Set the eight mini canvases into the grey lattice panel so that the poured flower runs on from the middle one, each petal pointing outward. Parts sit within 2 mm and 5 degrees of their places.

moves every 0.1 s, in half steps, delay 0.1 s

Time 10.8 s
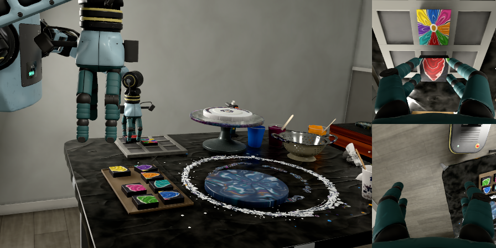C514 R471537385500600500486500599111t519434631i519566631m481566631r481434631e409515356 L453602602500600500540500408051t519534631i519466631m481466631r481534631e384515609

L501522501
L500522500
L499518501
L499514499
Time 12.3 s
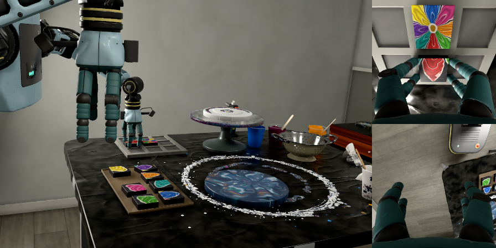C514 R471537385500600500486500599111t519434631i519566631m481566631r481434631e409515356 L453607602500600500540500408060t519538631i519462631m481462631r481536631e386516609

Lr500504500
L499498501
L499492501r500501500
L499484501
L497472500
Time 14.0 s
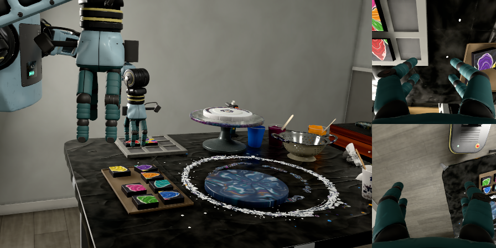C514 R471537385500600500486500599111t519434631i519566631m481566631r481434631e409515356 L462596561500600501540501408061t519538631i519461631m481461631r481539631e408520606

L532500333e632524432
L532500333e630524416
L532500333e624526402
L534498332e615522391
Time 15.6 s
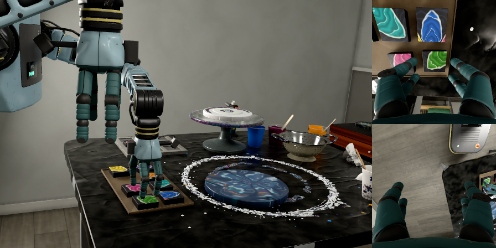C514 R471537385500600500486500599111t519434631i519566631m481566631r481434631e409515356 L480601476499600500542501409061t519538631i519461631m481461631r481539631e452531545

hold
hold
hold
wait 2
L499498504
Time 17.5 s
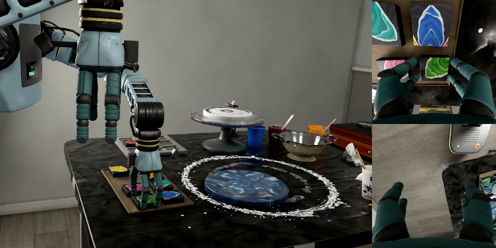C514 R471537385500600500486500599111t519434631i519566631m481566631r481434631e409515356 L480608476500600500542500409061t519538631i519461631m481461631r481539631e451535544

hold
hold
Lt500495500i500505500m500505500r500495500
hold
Lt500495500i500505500m500505500r500495500
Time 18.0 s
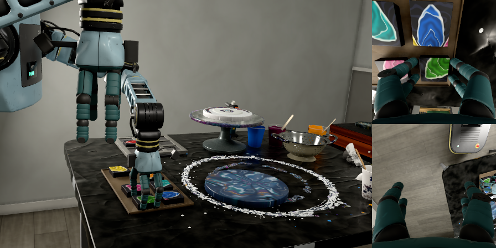C514 R471537385500600500486500599111t519434631i519566631m481566631r481434631e409515356 L480608476500600500542500409055t519535631i519464631m481464631r481536631e451535544

Lt500497500i500505500m500505500r500495500
Lt500489498i500517497m500517497r500483497
Lt500481496i500529492m500528492r500472493
Lm500528492r500472492
L499492501t500485497i500523494m500523494r500477494
L499484501t500489498i500518496m500518496r500482496
L499470501t500491499i500515498m500514498r500486498
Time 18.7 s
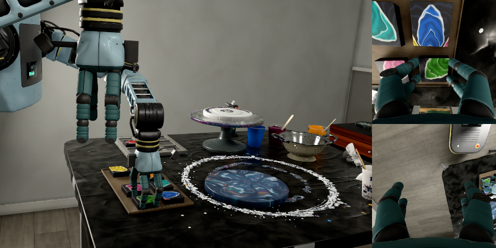C514 R471537385500600500486500599111t519434631i519566631m481566631r481434631e409515356 L480608476500600500542500409050t519533630i519467631m481467631r481533631e451534545

L497458503500498500500t500492499i500513498m500512498r500488498
L495450512500494500500t500493499i500511498m500511498r500489498
L493448529500488500500m500511498r500490498
L488456560500476500500
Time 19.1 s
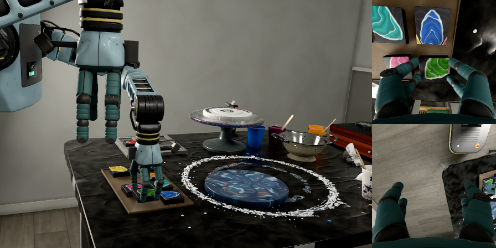C514 R471537385500600500486500599111t519434631i519566631m481566631r481434631e409515356 L480601477500600500544500410051t519533630i519466631m481466631r481534631e452531547

L481466594500464500500
L474480631500448500500
L470490658500438500500i500513498m500512498r500488498
L465498675501430501500
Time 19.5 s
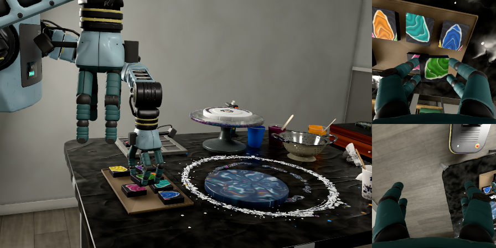C514 R471537385500600500486500599111t519434631i519566631m481566631r481434631e409515356 L478596492501600500562499421051t519533630i519466631m481466631r481534631e448529566

L463500684501426501500
L461500685500424503500
L463500687500424503500
L463500687501424501500
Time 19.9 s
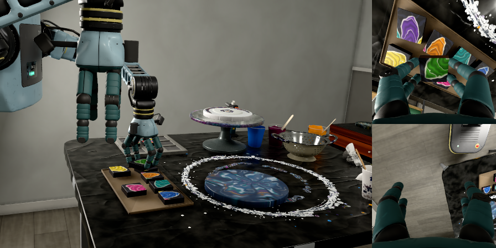C514 R471537385500600500486500599111t519434631i519566631m481566631r481434631e409515356 L472596521501600499588499452051t519533630i519466631m481466631r481534631e432527590

L461500688501424501500
L461502688501424501500
L463502690501426501500
L464506682501428501500
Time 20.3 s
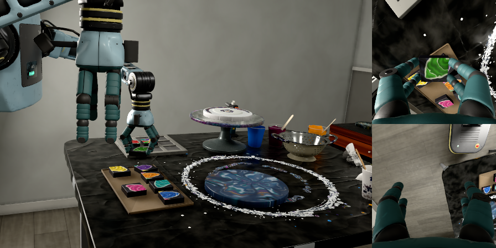C514 R471537385500600500486500599111t519434631i519566631m481566631r481434631e409515356 L467596551501600499600499493051t519533630i519466631m481466631r481534631e410523604

L465512672501430501500
L471516648501440501500
L476520620501452501500
L483522580501468501500
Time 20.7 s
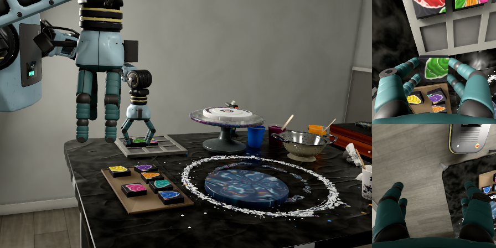C514 R471537385500600500486500599111t519434631i519566631m481566631r481434631e409515356 L462598578500600499596500530051t519533630i519466631m481466631r481534631e394519609

L489522544
L495518520503492500500
L497512509
hold
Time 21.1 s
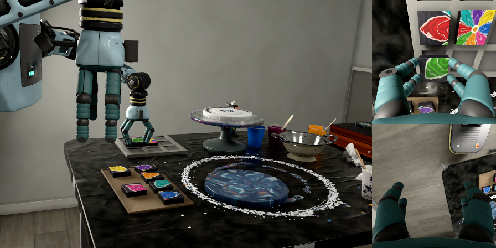C514 R471537385500600500486500599111t519434631i519566631m481566631r481434631e409515356 L460601586500600500592500540051t519533630i519466631m481466631r481534631e393519609

hold
L499500499
hold
hold
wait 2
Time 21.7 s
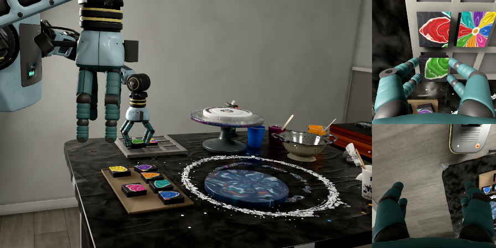C514 R471537385500600500486500599111t519434631i519566631m481566631r481434631e409515356 L460602586500600500592500540051t519533630i519466631m481466631r481534631e393519609

L497500497
hold
hold
L499498499
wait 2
L500506500
L499512501500502500500
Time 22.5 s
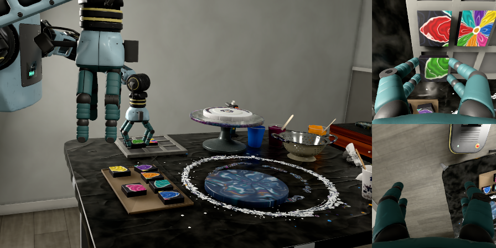C514 R471537385500600500486500599111t519434631i519566631m481566631r481434631e409515356 L460602585500600500592500540051t519533630i519466631m481466631r481534631e393519609

L497518500
L497520500
L497520500
L499516501
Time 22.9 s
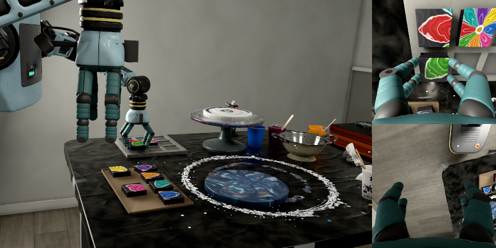C514 R471537385500600500486500599111t519434631i519566631m481566631r481434631e409515356 L460605585500600500592500539051t519533630i519466631m481466631r481534631e394520609

L499512501
L499508499
hold
L499502499
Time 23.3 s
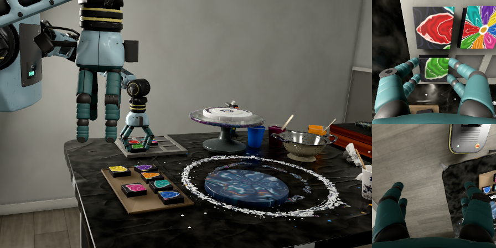C514 R471537385500600500486500599111t519434631i519566631m481566631r481434631e409515356 L460607586500600500592500539051t519533630i519466631m481466631r481534631e394520609

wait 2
Lt500496499i500506499m500506499r500494499
Lt500501500i500501500m500500501r500501500
Lt500502500i500498500m500498500r500502500
Lt500504500i500496500m500496500r500504500
Li500496500m500496500
Lr500503500
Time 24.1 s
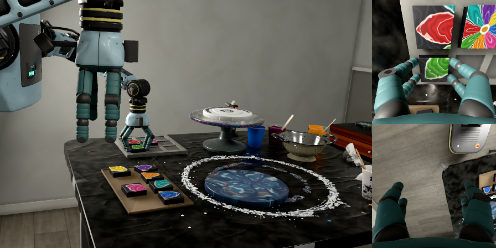C514 R471537385500600500486500599111t519434631i519566631m481566631r481434631e409515356 L460607585500600500592500539059t519537630i519462631m481463631r481537631e394521609

Lm500497500
Lt500501500m500497500r500501500
L497496500
L497490500
L499478501
L499466501
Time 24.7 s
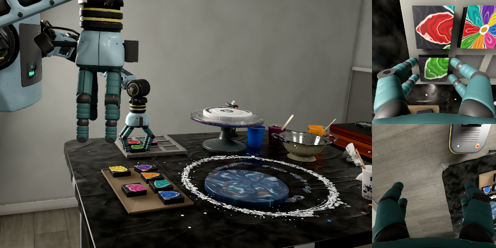C514 R471537385500600500486500599111t519434631i519566631m481566631r481434631e409515356 L460607585500600500592500539061t519538630i519461631m481461631r481538631e394520609

L500456494500504500500m500501500
L501450484500508500500t500501501
L503454459500520500500
L506462429500534500500e527496498
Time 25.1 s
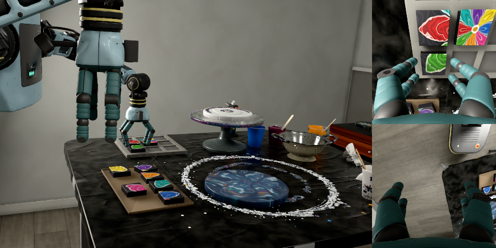C514 R471537385500600500486500599111t519434631i519566631m481566631r481434631e409515356 L460600584500600500593500537062t519539631i519461631m481461631r481538631e393519609

L510476392500550500500
L515486361500564500500
L517494338499576501500
L516498327499582501500
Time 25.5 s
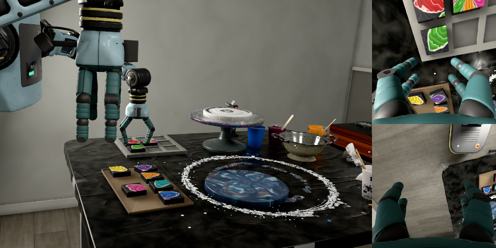C514 R471537385500600500486500599111t519434631i519566631m481566631r481434631e409515356 L462596567500600501600500510062t519539631i519461631m481461631r481538631e403521607

L516498321497584500500e627530443
L516498318499584499500e632524429
L518498320499584499500
L518500320499584499500
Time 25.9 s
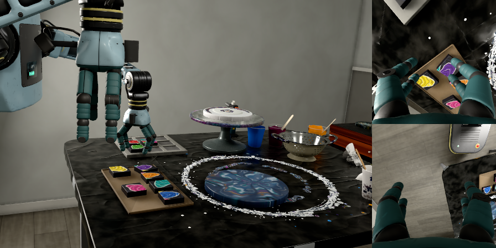C514 R471537385500600500486500599111t519434631i519566631m481566631r481434631e409515356 L465596538499600501593501463062t519539631i519461631m481461631r481538631e425525596

L516504324497582500500
L515508328497580500500
L513514345497572500500
L511518371499560499500
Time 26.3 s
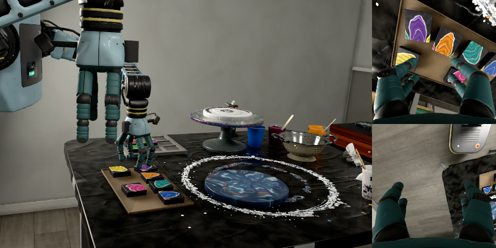C514 R471537385500600500486500599111t519434631i519566631m481566631r481434631e409515356 L469596509499600501567501426062t519539631i519461631m481461631r481538631e443529576

L508520406499544499500
L505520445497528497500
L503520473
L500516492
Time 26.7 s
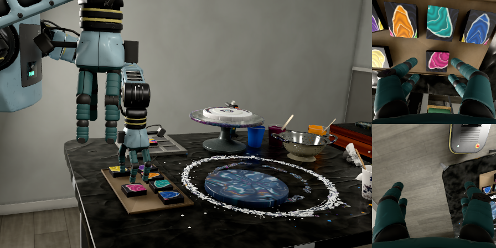C514 R471537385500600500486500599111t519434631i519566631m481566631r481434631e409515356 L470600494500600501546501411062t519539631i519461631m481461631r481538631e448531565

L499510499
hold
L499502501500500500500
L499500501
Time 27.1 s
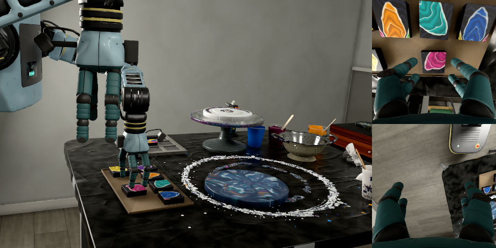C514 R471537385500600500486500599111t519434631i519566631m481566631r481434631e409515356 L470602493500600500545500411062t519539631i519461631m481461631r481538631e447532565

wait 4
L499498504
hold
hold
hold
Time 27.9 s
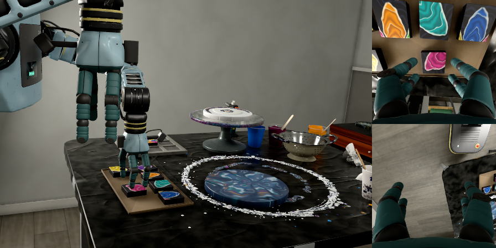C514 R471537385500600500486500599111t519434631i519566631m481566631r481434631e409515356 L470601493500600500545500411062t519539631i519461631m481461631r481538631e447532565

hold
L499504501
L500510503
L499520504
L499524504
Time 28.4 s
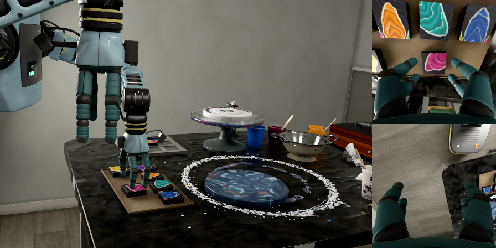C514 R471537385500600500486500599111t519434631i519566631m481566631r481434631e409515356 L470603494500600500545500411062t519539631i519461631m481461631r481538631e447533565

L499526504
L499526501
L499520501500498500500
L499514501
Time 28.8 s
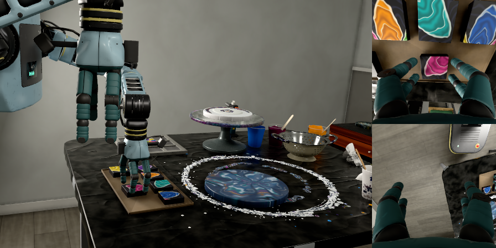C514 R471537385500600500486500599111t519434631i519566631m481566631r481434631e409515356 L471607494500600500545500411062t519539631i519461631m481461631r481538631e447534564

hold
L497504500
hold
hold
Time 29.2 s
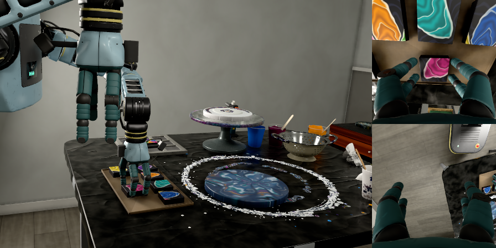C514 R471537385500600500486500599111t519434631i519566631m481566631r481434631e409515356 L470608494500600500546501411062t519539631i519461631m481461631r481538631e447535564

hold
Lt500495500i500505500m500505500r500495500
hold
Lt500495500i500505500m500505500r500495500
Lt500497500i500505500m500506500r500494500
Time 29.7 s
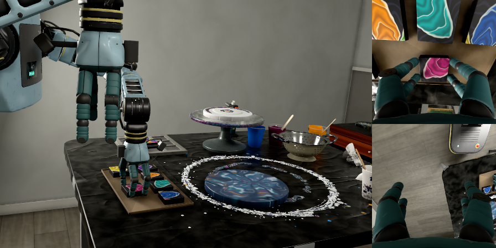C514 R471537385500600500486500599111t519434631i519566631m481566631r481434631e409515356 L470608494500600500546500411053t519535631i519465631m481465631r481534631e447535564

Lt500488498i500518497m500519497r500482497
Lt500480495i500530492m500530492r500470492
L497498503i500530491m500530491r500470491
L497492503t500485497i500524494m500524494r500476494
L499484501t500490498i500518496m500518496r500482496
L499470501t500493499i500514498m500514497r500487498
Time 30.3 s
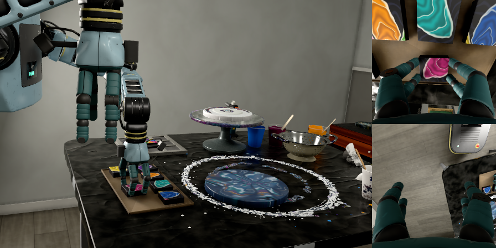C514 R471537385500600500486500599111t519434631i519566631m481566631r481434631e409515356 L470608494500600500546500411050t519533631i519467631m481466631r481533631e447535564

L499458504t500495499i500511498m500511498r500490498
L501450514500492500500i500510499m500510499r500491499
L504448528500478500500m500510498
L512456558500452500500t500493499i500511498m500512498r500488498
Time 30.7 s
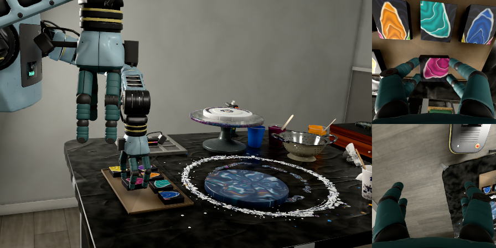C514 R471537385500600500486500599111t519434631i519566631m481566631r481434631e409515356 L471601495500600500548500412051t519534631i519466631m481466631r481534631e447532567

L516466589500426500500i500512498m500513498r500487498
L524480624500398500500i500513498
L530492653500376500500
L533498670500362500500i500512498e424484602
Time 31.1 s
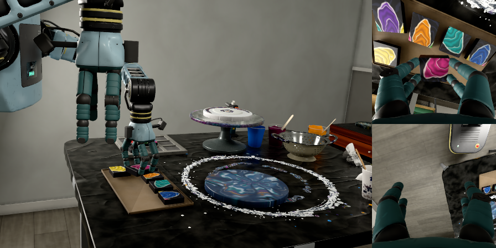C514 R471537385500600500486500599111t519434631i519566631m481566631r481434631e409515356 L474596509500600500580500440051t519534631i519466631m481466631r481534631e440530580

L535500677501354501500
L536498678501352501500
L536498678501350501500
L536498681503350500500
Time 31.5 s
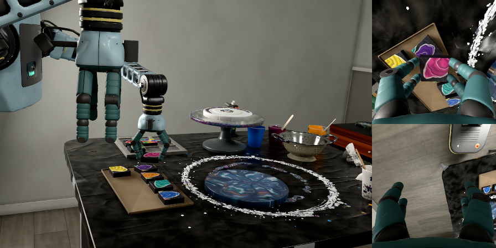C514 R471537385500600500486500599111t519434631i519566631m481566631r481434631e409515356 L480596537500600499599501517051t519534631i519466631m481466631r481534631e427527594

L533500681503350500500
L535500680503352500500
L536502678501352499500
L535506674501356499500
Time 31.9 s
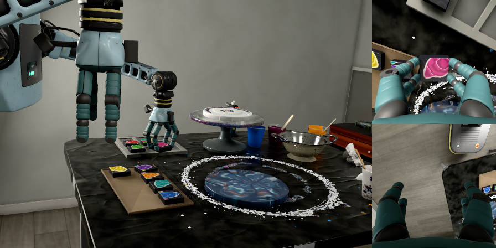C514 R471537385500600500486500599111t519434631i519566631m481566631r481434631e409515356 L486596567499600500553501585051t519534631i519466631m481466631r481534631e418526600

L531512666501362499500
L526516642501382499500
L521520612503406500500e512500492
L514522573503438500500
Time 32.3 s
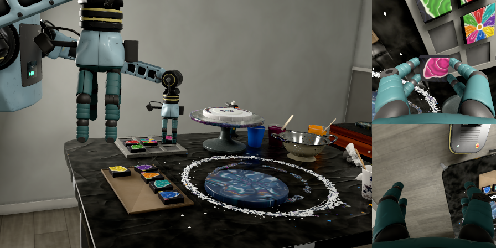C514 R471537385500600500486500599111t519434631i519566631m481566631r481434631e409515356 L491598593500600499481501598051t519534631i519466631m481466631r481534631e417526601

L509520541503464500500
L503516517
L502512504
hold
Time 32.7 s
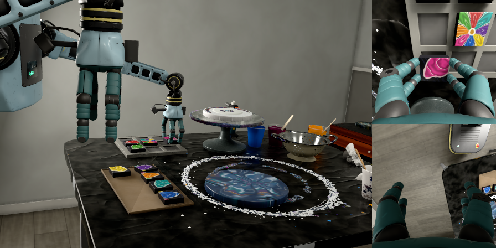C514 R471537385500600500486500599111t519434631i519566631m481566631r481434631e409515356 L493601600500600500460500592051t519534631i519466631m481466631r481534631e419526600

hold
hold
hold
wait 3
L497498497
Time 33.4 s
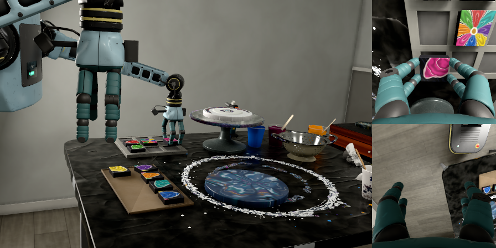C514 R471537385500600500486500599111t519434631i519566631m481566631r481434631e409515356 L493602600500600500460500592051t519534631i519466631m481466631r481534631e419527600

hold
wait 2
L499506499
L499512499
L499520499
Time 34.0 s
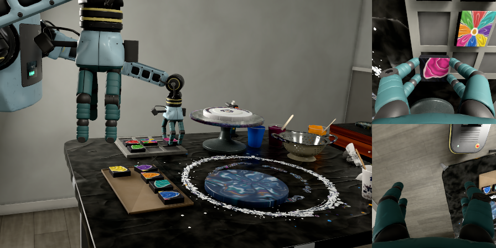C514 R471537385500600500486500599111t519434631i519566631m481566631r481434631e409515356 L493603600500600500461500592051t519534631i519466631m481466631r481534631e419527599

L499522499
L500520500
L500516500
L499510499
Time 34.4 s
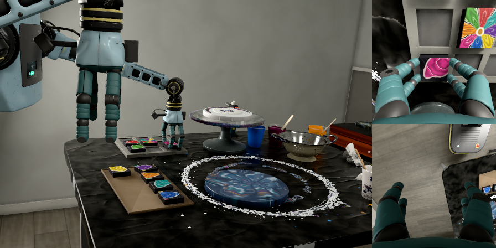C514 R471537385500600500486500599111t519434631i519566631m481566631r481434631e409515356 L493606600500600500460500592051t519534631i519466631m481466631r481534631e420528599

L497508500
L497504500
hold
hold
